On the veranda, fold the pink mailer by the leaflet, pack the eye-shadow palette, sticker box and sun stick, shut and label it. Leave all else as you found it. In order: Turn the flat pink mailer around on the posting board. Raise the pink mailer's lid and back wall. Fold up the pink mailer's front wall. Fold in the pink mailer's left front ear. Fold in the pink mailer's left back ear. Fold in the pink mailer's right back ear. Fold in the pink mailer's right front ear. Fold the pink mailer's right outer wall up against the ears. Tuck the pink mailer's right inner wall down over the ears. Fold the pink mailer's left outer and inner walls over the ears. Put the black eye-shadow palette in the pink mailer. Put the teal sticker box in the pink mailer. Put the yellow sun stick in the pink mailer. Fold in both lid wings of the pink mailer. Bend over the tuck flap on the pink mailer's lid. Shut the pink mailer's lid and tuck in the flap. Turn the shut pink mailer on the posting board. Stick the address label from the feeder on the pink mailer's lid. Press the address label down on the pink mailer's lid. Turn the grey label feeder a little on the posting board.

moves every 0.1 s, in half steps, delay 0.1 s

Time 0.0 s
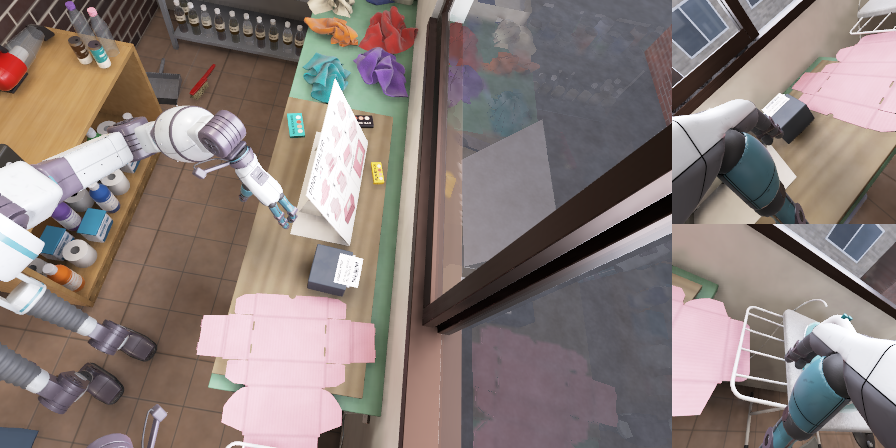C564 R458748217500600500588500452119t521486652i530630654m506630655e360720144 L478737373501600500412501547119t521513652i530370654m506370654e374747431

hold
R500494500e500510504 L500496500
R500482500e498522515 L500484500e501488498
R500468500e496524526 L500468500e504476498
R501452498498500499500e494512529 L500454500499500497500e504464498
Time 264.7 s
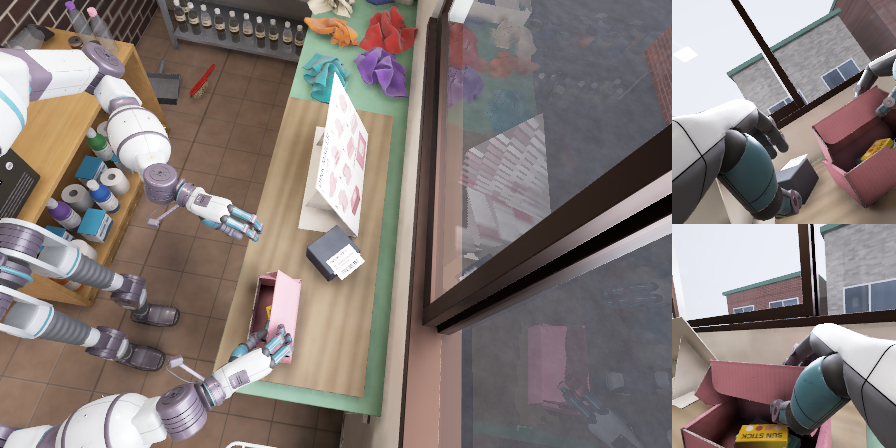C564 R487748291532562572588453502030t523537652i530588655m506587654e341755223 L465742356567571477433571522060t521482653i530402654m506401654e347721470

Rt498499500i500496499m500497500
Rt498497501i500498500 L502500501
Rt498496501m500498500 L501498503
hold
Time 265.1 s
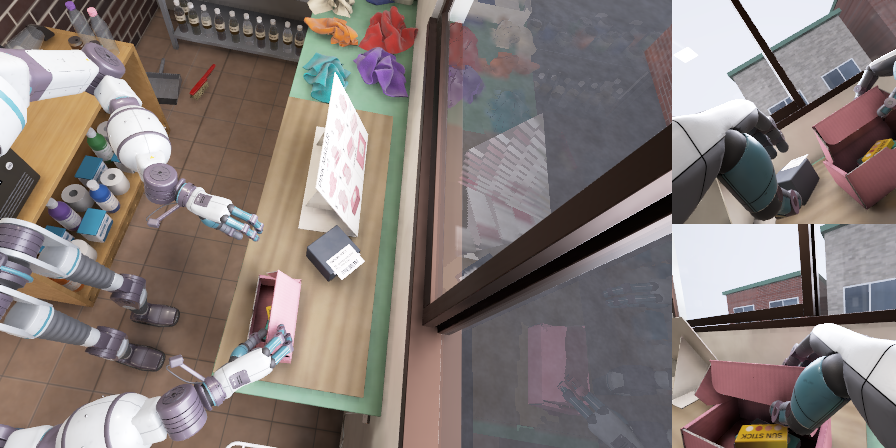C564 R487748291531562571588453502033t523534653i530588655m506587655e341754223 L465742356567571477433571522060t521482653i530402654m506401654e347721471

Rt499498500i500498499
Rt499498500
hold
Rt499501500
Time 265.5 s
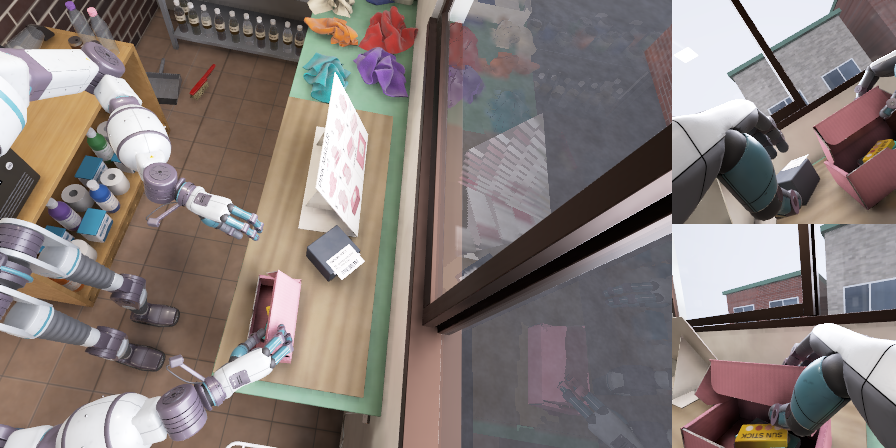C564 R487748291531563571589453502037t523531653i530588654m506587655e341754223 L465742356567571477433571522060t521482653i530402654m506401654e347720471

Rt499504499i499497500
Rt500507499i499496500m500497499
R497506501500504507500t500506499
R495504501499512521500t500503499i500497499e495518536
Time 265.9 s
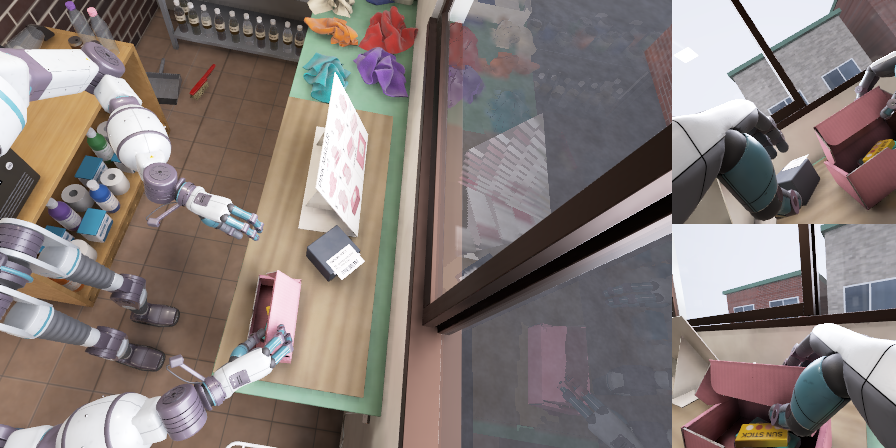C564 R487748291531563571589455501035t523533653i530588655m506588655e340755224 L465742356567571477433571522060t521482653i530402654m506401654e347720471

R491504499500514528500t500503499
R487504499500510528500
R485504498498506522500t500508499i500498500m499494499
R485508498499502518500t501513497i500495499m499493498
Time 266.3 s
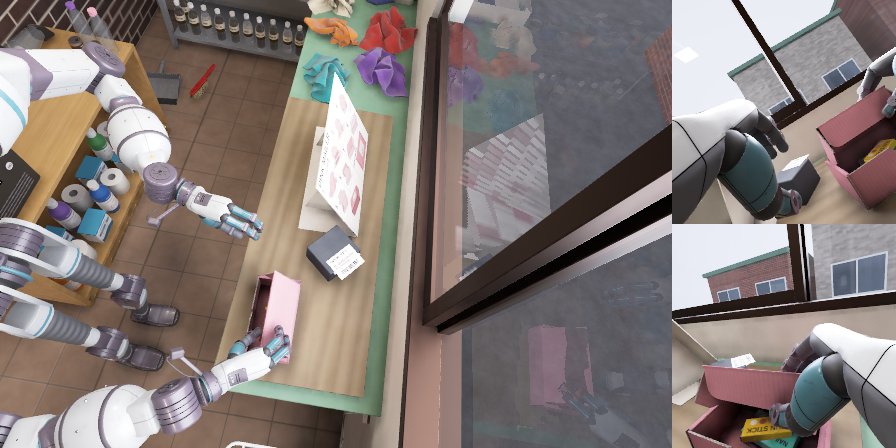C564 R484748291525567569595470494034t522533653i530586654m506589655e341757229 L465742356567571477433571522060t521482653i530402654m506401654e347720471

R487512499500500512500t501515496i500494499m500492498
R492510498500500507500t501511497i500496499m500491498
Rt501505499i500498500
R498508499t501502499i500500501m499492498
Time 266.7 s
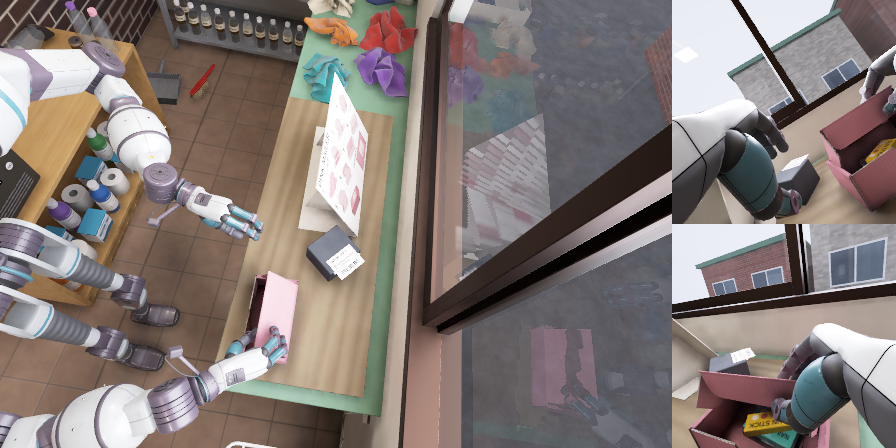C564 R483748291523568569596474494026t522540651i530583654m507589655e340757229 L465742356567571477433571522060t521482653i530402654m506401654e347720471

Rt501501500i500501500
Rt501500500i500502500m499493498
Rt501500500i500502500
Rt502500500i500499500m499493499
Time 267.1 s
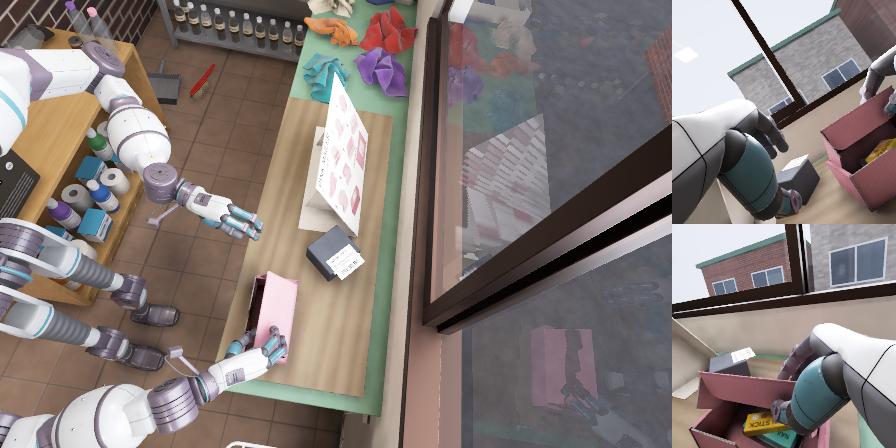C564 R482748291522568569596474495030t522536652i530584654m507589655e340757229 L465742356567571477433571522060t521482653i530402654m506401654e347720471

Rm499494499
Rt502503500
Ri500499500
hold
R495512501500502500500t500501500m500498500
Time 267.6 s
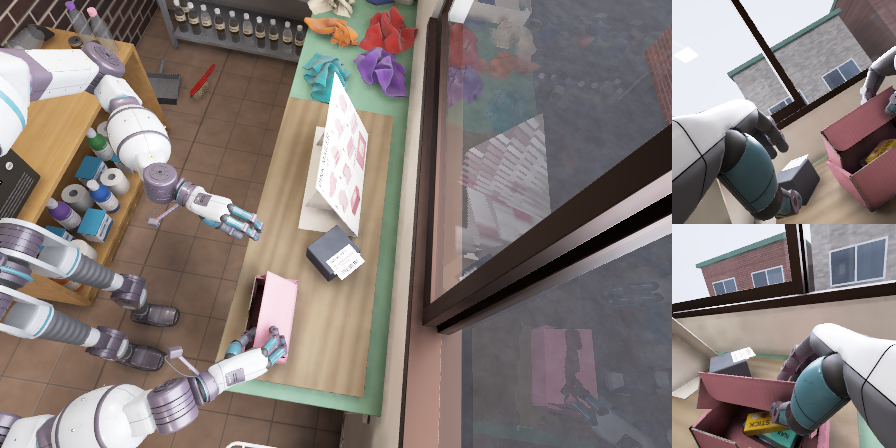C564 R482748291522568569596474495031t523535652i530583654m506590655e340757229 L465742356567571477433571522060t521482653i530402654m506401654e347720471

R486516501499504497500t500499500i500501500m500501500
R481522500499504495500
R481522500500504493500t499497501i500502501m499493499
R483524501500502493500t499500500m499496498
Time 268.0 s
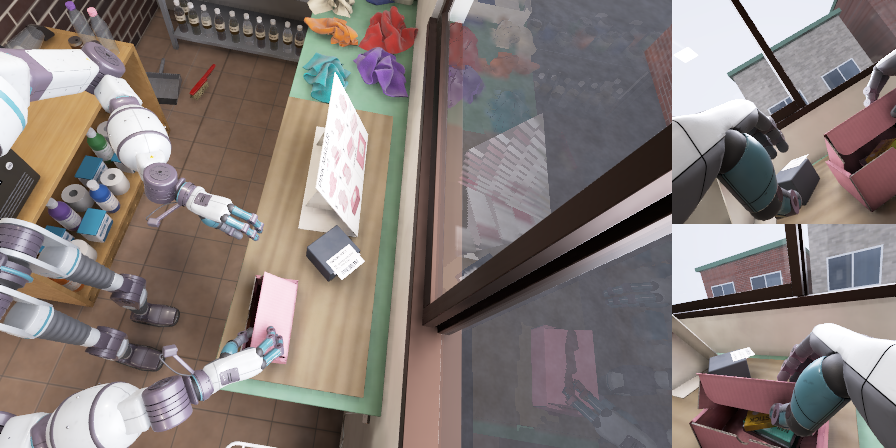C564 R480750291527568568595469493039t522531653i530585654m507595656e334758230 L465742356567571477433571522060t521482653i530402654m506401654e347720471

R483526501500502493500t500507499i500496499m499493498
R483526501500500493500t501510498i500495499
R484526500500500496500t501507499i500497499m499492498
R488520500501500498500
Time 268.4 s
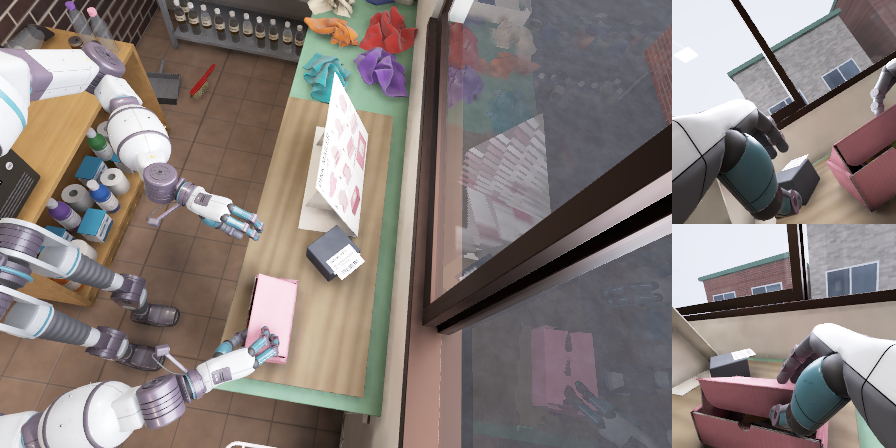C564 R477754292532566568592462492038t521532653i530582654m507599656e328758230 L465742356567571477433571522060t521482653i530402654m506401654e347720471

hold
hold
R500508500500500504500
hold
R495506504496502500500
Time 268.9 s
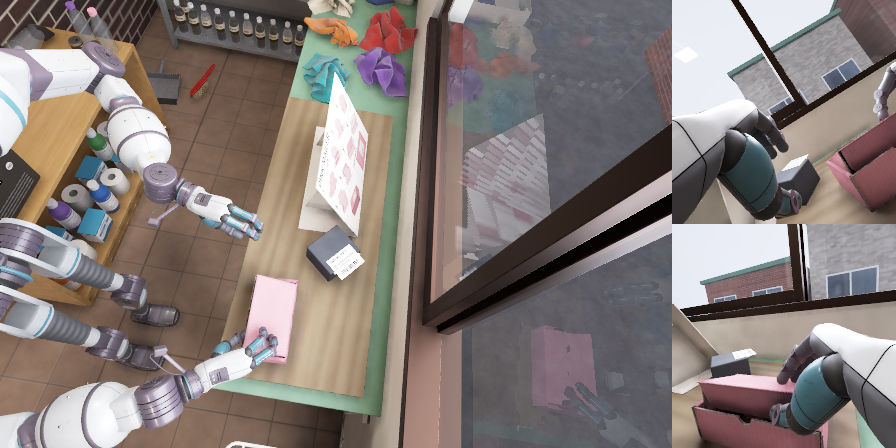C564 R476755292533565568592461492038t521532653i530582654m507600656e327758230 L465742356567571477433571522060t521482653i530402654m506401654e347720471

R488506509491504495500
R484504511488506500500
R484506511484508507500
R487508511480510514500 L500500500
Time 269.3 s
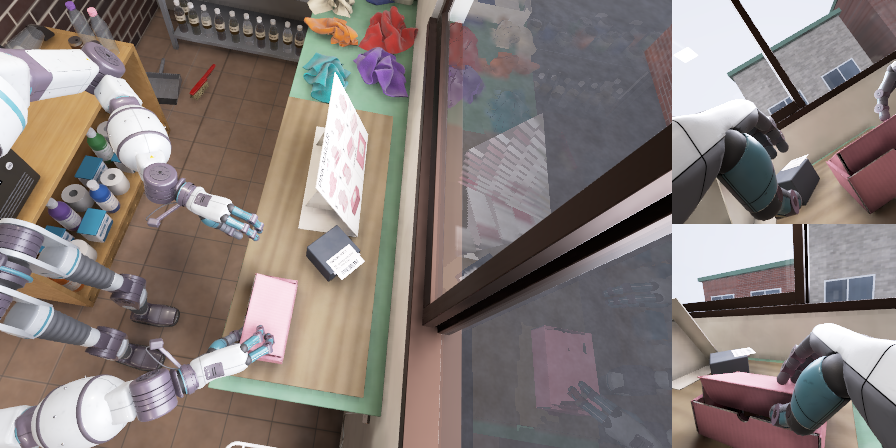C564 R474755293537569563591459492038t522532653i530582654m506598656e324760233 L465742356567571477433571522060t521482653i530402654m506401654e347720471

R488514509478510517500
R487518506477510515500
R487524506476508509500
R488532505481506509500
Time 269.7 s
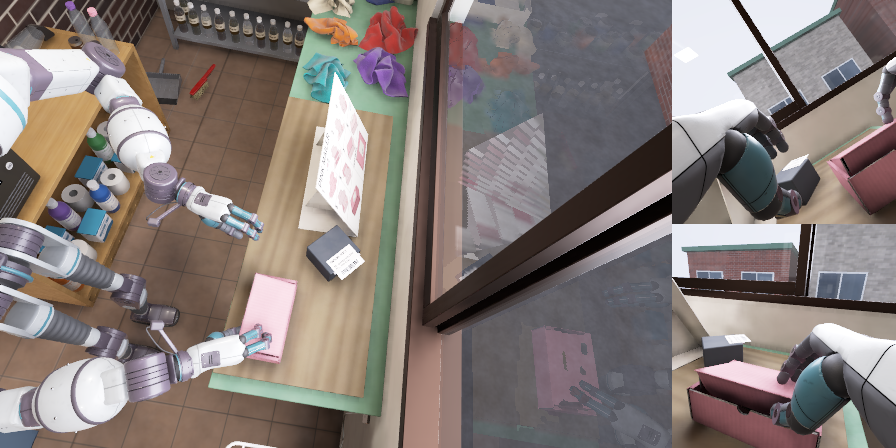C564 R472756294537580547592463492037t522535653i530584654m507602656e324763244 L465742356567571477433571522060t521482653i530402654m506401654e347720471

R492538502487506511500
R495538501
R497536501497502510500
hold
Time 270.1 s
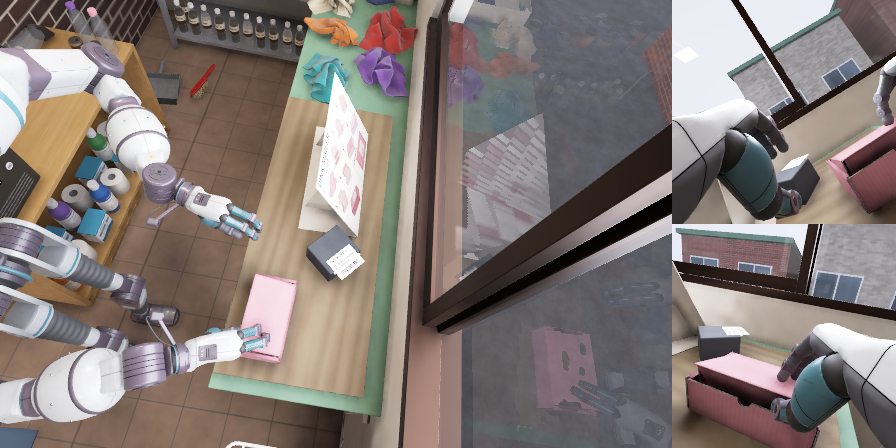C564 R471757294536583541593463492036t523540651i531587655m508605656e323763247 L465742356567571477433571522060t521482653i530402654m506401654e347721471

hold
R498530499
R496524500i499495499
R495518501t498486503i499506501m498493499
R493512500t497460502i499531499m498516497
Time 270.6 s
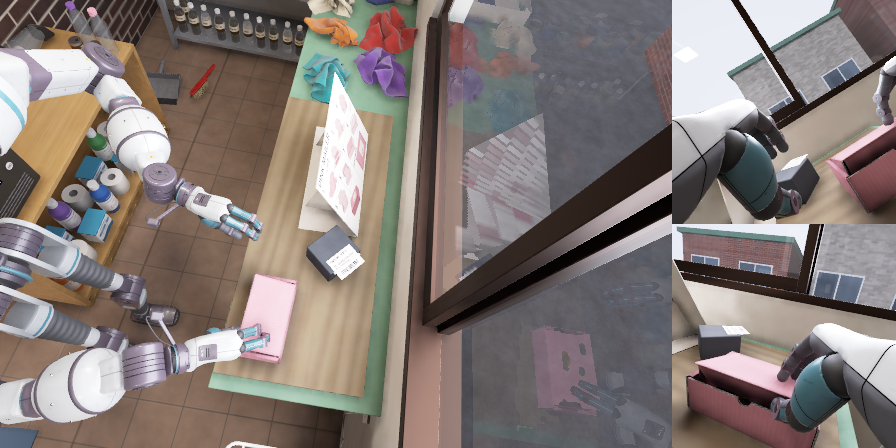C564 R471757294536584541593464492036t523540652i530587655m508605656e323763247 L465742356567571477433571522060t521482653i530402654m506401654e347721471

R490500501t495440495i500550493m498533492
R492490502t494437492i500541492m499532493
R506494513490502513500t493443485i500525491m499522493e540498496
R528496523479504520500t497459482i500510496m500512495e587496494
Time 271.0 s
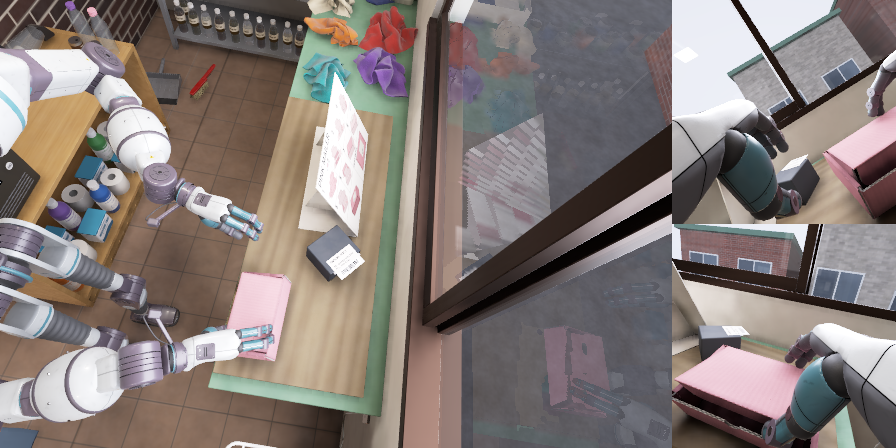C564 R469754294534585540594466492119t521492651i530636649m506638649e326764247 L465742356567571477433571522060t521482653i530402654m506401654e347721471

R544500531472506528500t499467482m500505498e620490501
R548504533469506528500t501477485m500500499e632482492
R547504535469504528500t501478485m500498501e638472491
R545514534468504530500t495479484e641462486
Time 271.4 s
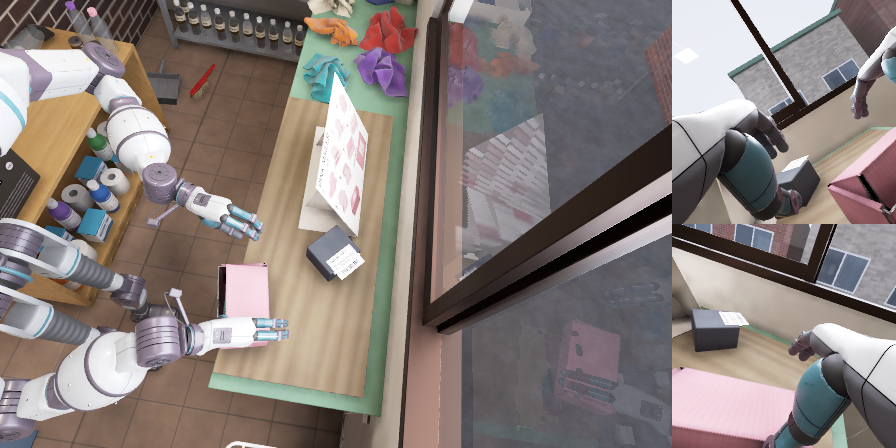C564 R477752299521595523598481492119t528473647i530643646m506644646e352760245 L465741356567571477433571522060t521482653i530402654m506401654e347721471

R547514535466504531500t497480484e642454496
R547518535464504530500t490480483e639446496
R532522528473504521500t491480483e597458497
R514522515483502509500t490490490
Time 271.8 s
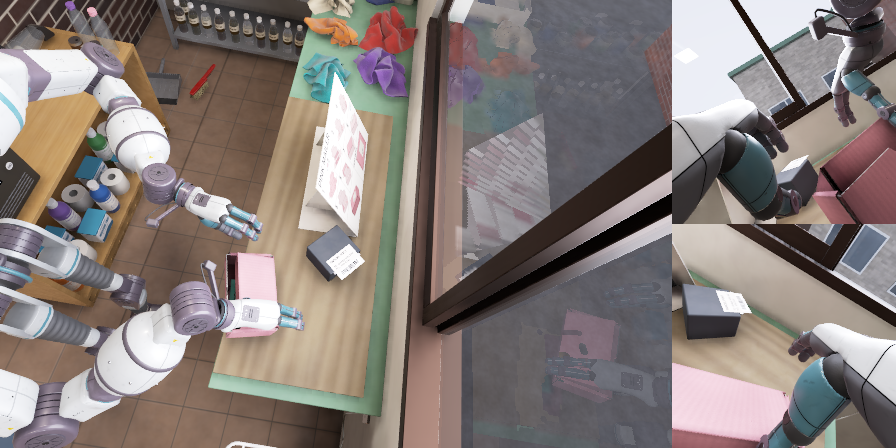C564 R485752304501600504600499491119t523457636i530643646m506643647e377751244 L465742356567571478433571522060t521482653i530402654m506401654e347721471

R503498502493500500500t495506504
Rt499512508
Rt502515509
Rt504512507
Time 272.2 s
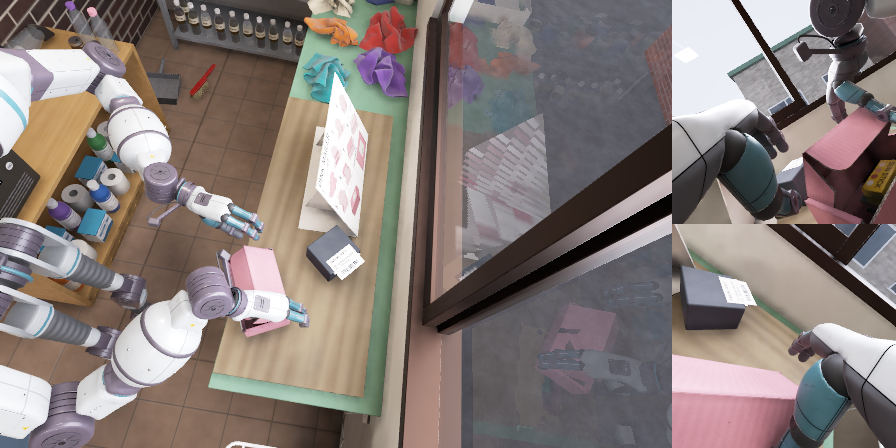C564 R486753305500600500600500491119t518463638i530643646m506643647e379750243 L465741356567571477433571522060t521482653i530402654m506401654e347721471

Rt501507504
R502504501t503503502
Rt503500500
Rt502500499
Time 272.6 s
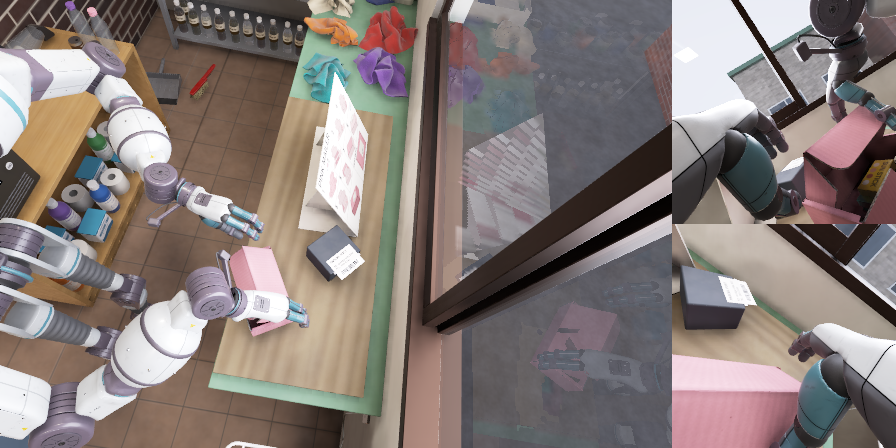C564 R486753305500600500600500491119t521472644i530643646m506643647e379750243 L466742356567571477433571522060t521482653i530402654m506401654e347721471

Rt500501501
Rt500501501
R500502500t500501501 Lt500499500i500501500m500501500
R495490497 L485500502502492492500
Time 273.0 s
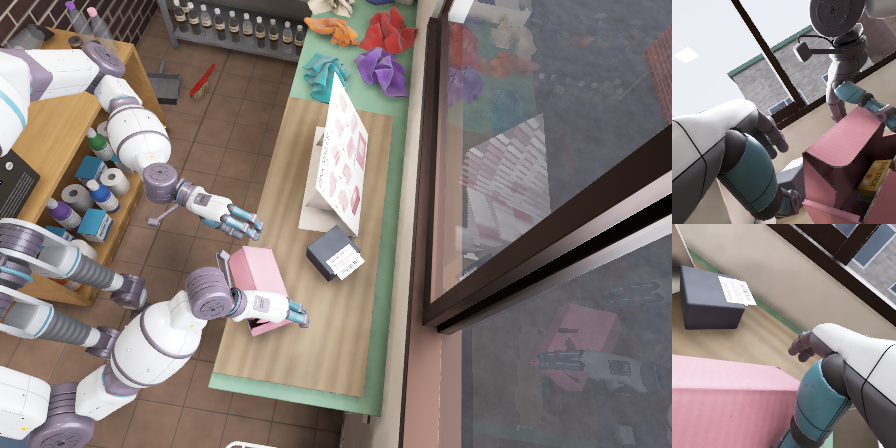C564 R486753305500600500600500491119t522473644i530643646m506643647e379750243 L465742356567571477433571522060t521482653i530402654m506401654e347721471

R489474496i500498501m500499501 L466496503504482481500
R487468495511494502500i500494503m500495503 L453496498505474475500e406572431
R489472496524486503500t499500500m500495504 L452498488504474474500
R489476498533482503500t499503502i500499501m500499500 L455506474505474473500
